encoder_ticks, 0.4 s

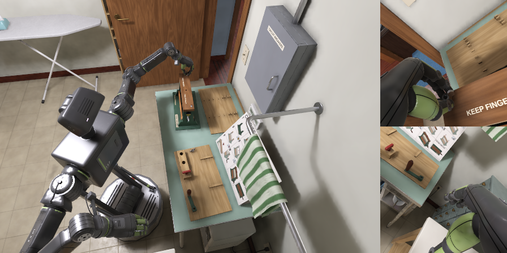R joints 94 82 -56 130 -76 82 -162, 339 -257 292, 1 0 -100, 82 57 1, 96, tips 15 -12 123, 21 106 124, 4 106 125, -13 107 122, -28 104 102. L joints 118 117 -83 86 74 -83 -2, 216 729 220, 0 2 -100, -82 -57 -1, 7, tips 15 -35 125, 24 -55 125, 6 -58 126, -10 -43 56, -22 -42 51. Torso joints 447. Base. Camera 595 -357 1212, -17 56 -81, 94 34 3
3113,2976,1415,3530,1188,2984,208,96,15,-12,123,21,106,124,4,106,125,-13,107,122,-28,104,102,3388,3379,1105,3025,2888,1108,2027,7,15,-35,125,24,-55,125,6,-58,126,-10,-43,56,-22,-42,51,447,0,0,2048

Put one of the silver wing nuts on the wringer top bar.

3113,2976,1415,3530,1188,2984,209,96,15,-12,123,21,106,124,4,106,125,-13,107,122,-28,104,102,3392,3372,1110,2980,2954,1107,1896,15,15,-30,125,24,-60,126,7,-63,126,-10,-43,56,-21,-41,52,447,0,0,2048
